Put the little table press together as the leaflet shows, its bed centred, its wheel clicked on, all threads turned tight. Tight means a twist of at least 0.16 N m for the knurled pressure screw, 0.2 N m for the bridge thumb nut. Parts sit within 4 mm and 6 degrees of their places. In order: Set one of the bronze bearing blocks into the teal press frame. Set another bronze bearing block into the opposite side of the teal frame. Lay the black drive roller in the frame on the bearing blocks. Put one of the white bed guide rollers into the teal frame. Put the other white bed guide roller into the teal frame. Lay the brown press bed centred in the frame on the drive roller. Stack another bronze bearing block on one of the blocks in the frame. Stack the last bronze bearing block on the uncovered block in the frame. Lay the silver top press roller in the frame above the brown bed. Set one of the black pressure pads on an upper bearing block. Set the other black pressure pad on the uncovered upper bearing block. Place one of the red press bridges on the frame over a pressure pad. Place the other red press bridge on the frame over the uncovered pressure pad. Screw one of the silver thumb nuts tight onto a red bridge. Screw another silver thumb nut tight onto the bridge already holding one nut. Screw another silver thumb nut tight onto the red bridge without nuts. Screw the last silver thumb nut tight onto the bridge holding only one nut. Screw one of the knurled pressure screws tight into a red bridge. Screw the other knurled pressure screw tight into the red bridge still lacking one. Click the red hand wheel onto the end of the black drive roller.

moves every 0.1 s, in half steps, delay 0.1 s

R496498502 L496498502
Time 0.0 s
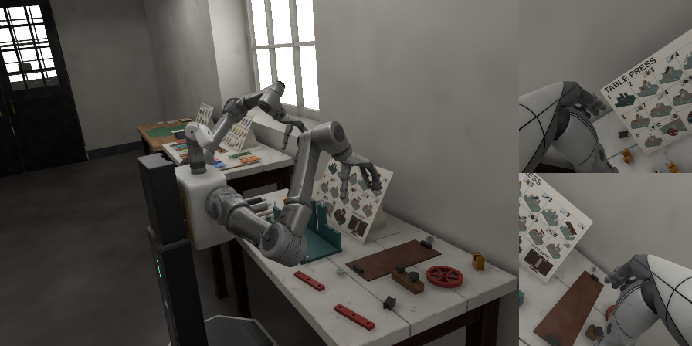C517 R570614560500600500588500547104t509490633i525612635m507613635r489613631e506627504 L533605693500600500412500453104t509510633i525388635m506387635r489387631e463569753

R496494502 L496496502
R498488501e500488500 L496488502e504492498
R497478499e500480500 L496478502e504480498
R496468500e500470500 L496470500e504470498
R496460502e500462500 L496462500e504464498
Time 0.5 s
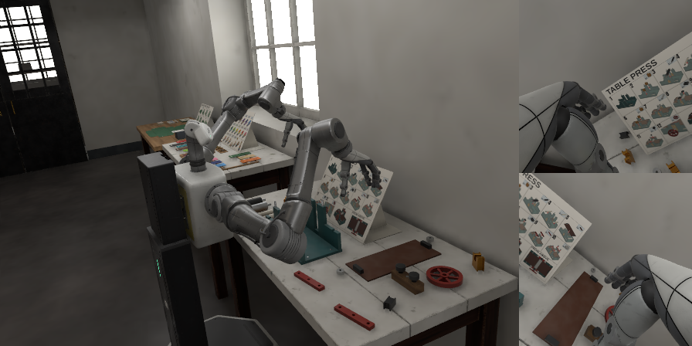C517 R571610560500600500588500547104t509490633i525612635m507613635r489613631e506622504 L533601693500600500412500453104t509510633i525388635m506387635r489387631e463565753

R496452502e501454502 L498454501e503458497
R496444502e503448501 L498446501e500456496
R496452502e501456502 L496454502e503460497
R496458500e500460500 L496458502e504462498
R497458499e500460500 L496458502e504462498
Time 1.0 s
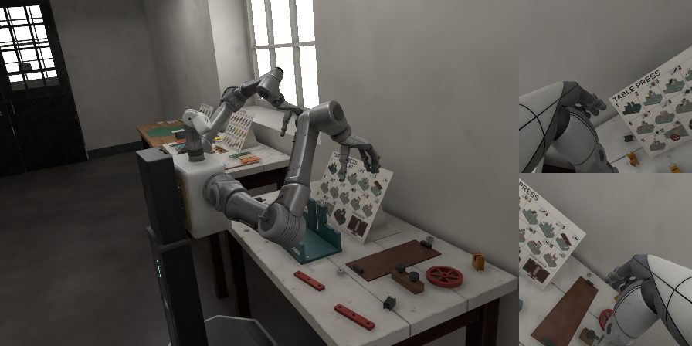C517 R570597560500600500588500547104t509490633i525612635m507613635r489613631e507610504 L533588693500600500412500453104t509510633i525388635m506387635r489387631e463553753

R498460501e500460500 L496460500e504462498
R496458502e500460500 L496460502e504462498
R496458502e500460500 L496460502e504462498
R496460502e500462500 L496460502e504462498
R496458502e500460500 L496458502e504462498
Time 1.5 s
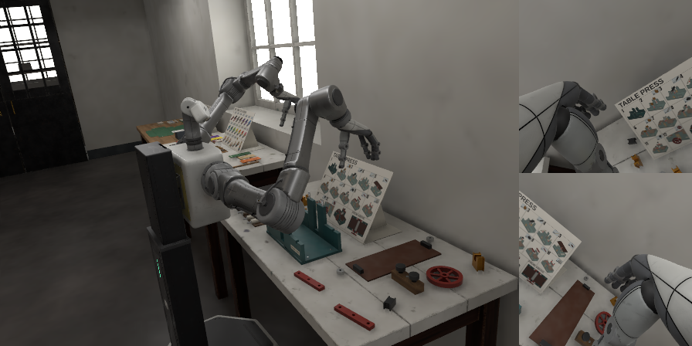C517 R571586560500600500588500547104t509490633i525612635m507613635r489613631e507599504 L533577693500600500412500453104t509510633i525388635m506387635r489387631e463542753

R496458500e500460500 L498460501e504462498
R496458500e500460500 L496458500e504462498
R496460502e500460500 L496460500e504462498
R496458502e500458500 L496460502e502460499
R496458502e500458500 L496458502e502460499
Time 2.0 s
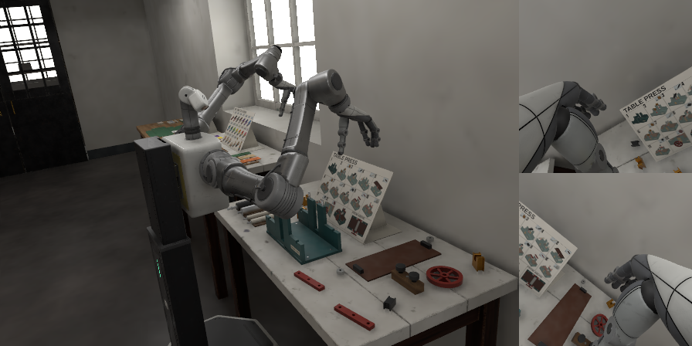C517 R570575560500600500588500547104t509490633i525612635m507613635r489613631e507588504 L533566693500600500412500453104t509510633i525388635m506387635r489387631e463531753

R496456502e500458500 L496458502e504462498
R496458500e500460500 L496460502e504462498
R496458500e500460500 L496460502e504462498
R496460502e500460500 L496458500e504462498
R496460502e500460500 L496460500e504462498
